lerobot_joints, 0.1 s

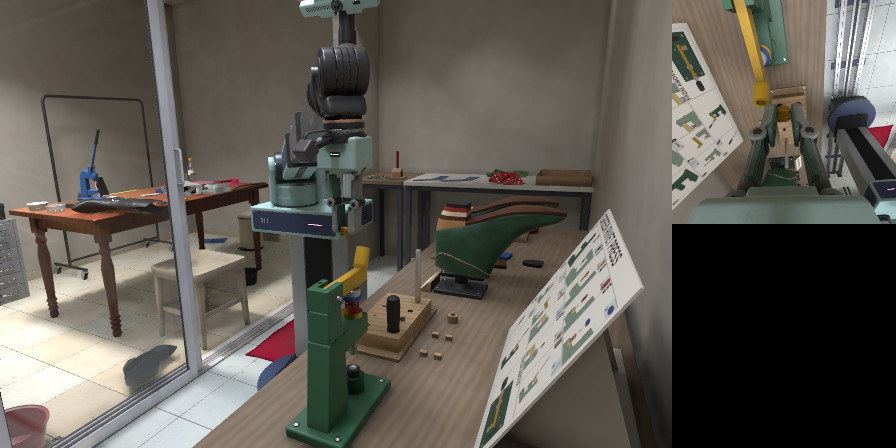R joints -38 104 218 218 1 -104 -135, 732 540 271, -1 0 -100, -12 -99 0, 17. Torso joints 597. Base. Camera 1337 843 420, -86 -46 -22, -46 89 -3
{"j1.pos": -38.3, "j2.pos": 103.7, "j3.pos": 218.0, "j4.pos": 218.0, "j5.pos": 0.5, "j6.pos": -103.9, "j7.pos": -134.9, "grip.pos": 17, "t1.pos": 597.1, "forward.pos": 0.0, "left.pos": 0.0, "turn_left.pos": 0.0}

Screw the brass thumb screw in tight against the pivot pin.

{"j1.pos": -36.3, "j2.pos": 103.9, "j3.pos": 248.3, "j4.pos": 248.3, "j5.pos": 0.2, "j6.pos": -103.9, "j7.pos": -147.0, "grip.pos": 0, "t1.pos": 597.1, "forward.pos": -0.2, "left.pos": 0.0, "turn_left.pos": 0.0}
